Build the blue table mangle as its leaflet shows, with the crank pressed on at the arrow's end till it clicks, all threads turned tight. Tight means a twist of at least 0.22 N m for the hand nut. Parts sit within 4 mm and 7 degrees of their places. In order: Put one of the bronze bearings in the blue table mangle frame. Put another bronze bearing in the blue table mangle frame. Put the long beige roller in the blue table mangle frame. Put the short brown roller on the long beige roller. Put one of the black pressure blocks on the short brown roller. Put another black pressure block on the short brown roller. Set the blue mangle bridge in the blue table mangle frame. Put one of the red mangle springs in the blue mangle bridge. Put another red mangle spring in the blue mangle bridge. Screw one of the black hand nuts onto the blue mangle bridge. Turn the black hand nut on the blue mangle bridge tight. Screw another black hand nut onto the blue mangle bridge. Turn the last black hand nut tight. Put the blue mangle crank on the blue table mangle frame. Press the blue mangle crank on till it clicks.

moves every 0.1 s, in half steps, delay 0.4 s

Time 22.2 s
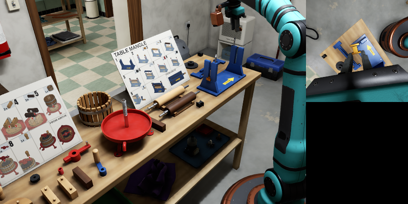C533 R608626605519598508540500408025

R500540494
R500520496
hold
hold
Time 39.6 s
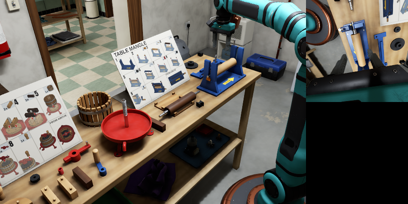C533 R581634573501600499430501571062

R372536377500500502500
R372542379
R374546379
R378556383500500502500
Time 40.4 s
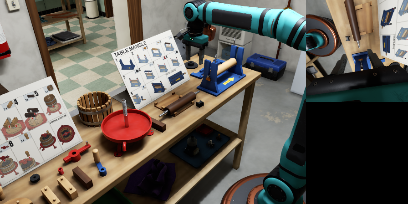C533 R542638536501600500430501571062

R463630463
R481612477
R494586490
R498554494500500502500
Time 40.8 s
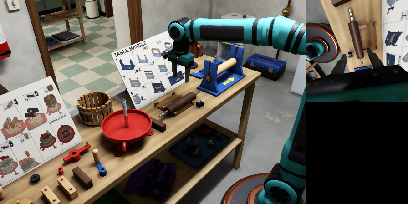C533 R526653521501600500430501571062

R500530498
hold
R502504500
hold
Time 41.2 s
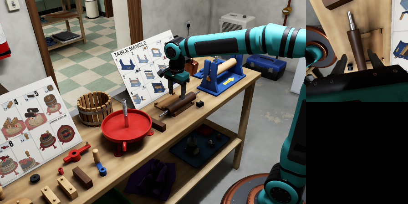C533 R523671518501600500430501571062

hold
hold
hold
hold
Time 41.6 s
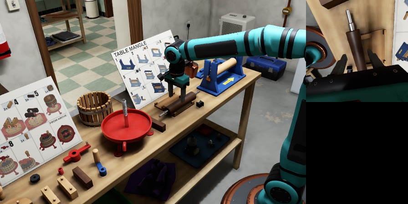C533 R523674518500600500430500571062

hold
hold
R502498500
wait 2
R502514500
R502532500
R502554500
R502564500502502500500
R502554498
R502536498
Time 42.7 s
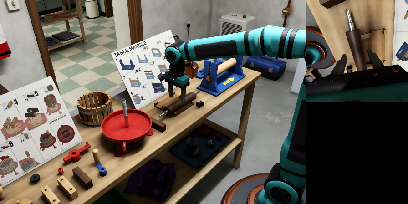C533 R523675518500600500430500571062

R502518498500500502500
hold
hold
hold
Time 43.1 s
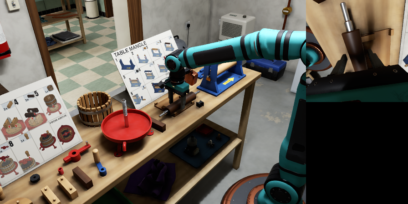C533 R523685518501600500430500572062

hold
R502496500500500500460
R502496500500500500460
R502498500500500500460
R502498498500500500460
R502498498500500500490
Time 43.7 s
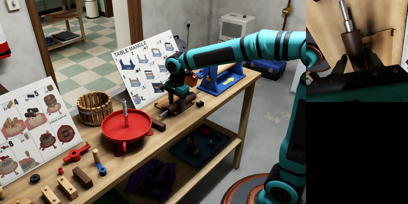C533 R523686518500600500430500572062

R502498498500500500490
R502484498500500500490
R502458498
R500416500
R500370500
R502336502
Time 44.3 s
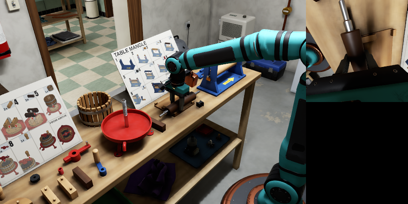C533 R523686518500600500430500572044

R506322504
R517324515
R535332529
R560354552
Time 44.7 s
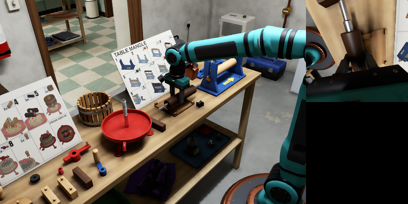C533 R523673518500600500430500572044

R585382577
R606414598
R622440611
R630460617
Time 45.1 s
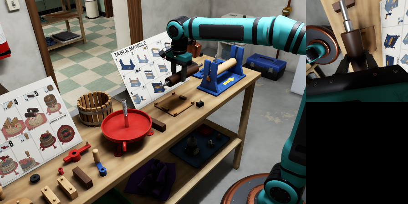C533 R526646521500600500430500572044

R632470621
R634474621
R634474623502498498500
R634480621
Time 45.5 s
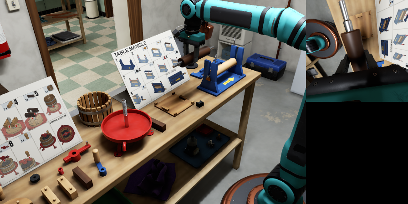C533 R542632536499600499430500571044

R634486621
R624514611
R609552596
R579582571
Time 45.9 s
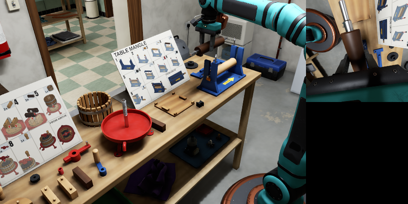C533 R563628556499600499430500571044

R550594544
R525580519
R510554504
R502528500
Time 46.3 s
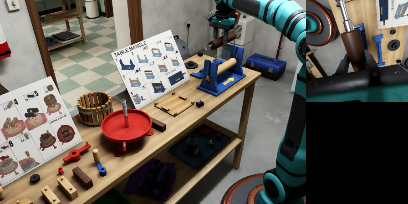C533 R582632574499600499429500571044

hold
hold
R500498498
hold
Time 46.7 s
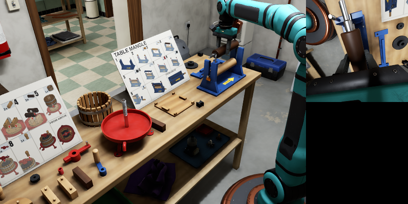C533 R586644578499600499429500571044

hold
hold
hold
hold
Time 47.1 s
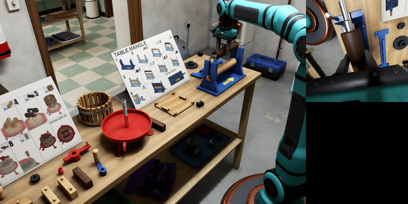C533 R586646578499600500429500571044

hold
R498494496
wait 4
R500500496502500498500
R500508496
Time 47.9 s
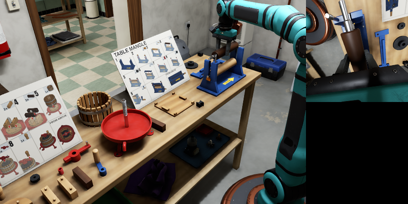C533 R586646578499600500429500571044

R500520496
R500532498
R500548498
R500558498
R500552496
R500536498
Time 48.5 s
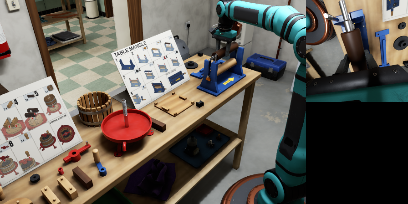C533 R586647578500600500429500571044

R500516496
hold
hold
R500498498
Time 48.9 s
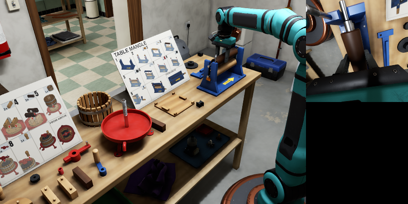C533 R586657578500600500430500571044

hold
hold
R500494498
hold
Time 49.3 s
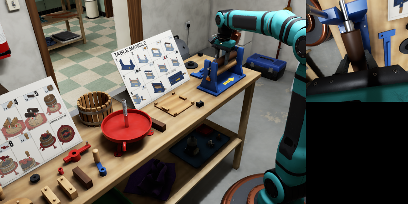C533 R586659578500600500429500571044

hold
hold
R500498496500500500511
hold
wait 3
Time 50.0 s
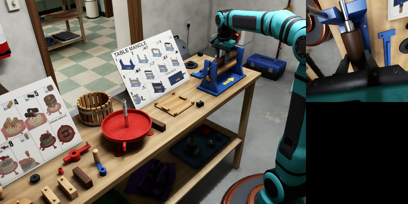C533 R586659578500600500430500571045

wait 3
R500480498
R500458502
R499426514
R497406532
R491416568
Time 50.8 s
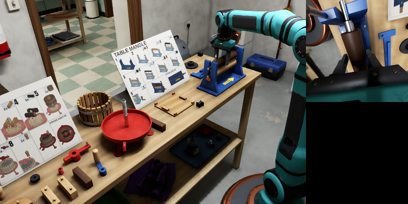C533 R586659578500600500430500571055

R488444602500500500489
R485486636
R482520655
R482540665
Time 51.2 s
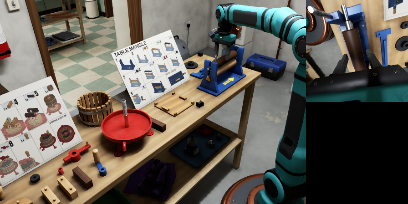C533 R586650580500600500430500571055

R482550667
R482552667
R480552667
R480552667
